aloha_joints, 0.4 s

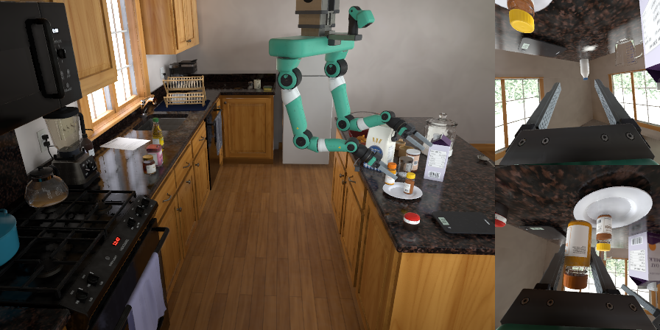R joints -23 8 89 3 -39 -3, 475 10 126, 77 36 -53, -42 91 0, 43. L joints 5 10 106 13 -51 -12, 529 206 230, 90 -9 -42, 10 100 -1, 68. Torso joints 553. Base. Camera 1124 -1606 867, -65 65 -39, 71 70 -2
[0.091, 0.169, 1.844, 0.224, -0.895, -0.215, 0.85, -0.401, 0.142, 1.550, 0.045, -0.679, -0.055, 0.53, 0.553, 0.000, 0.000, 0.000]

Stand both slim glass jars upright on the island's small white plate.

[0.103, 0.186, 1.838, 0.224, -0.898, -0.218, 0.85, -0.519, 0.265, 1.223, 0.084, -0.482, -0.103, 0.41, 0.553, 0.000, 0.000, 0.000]
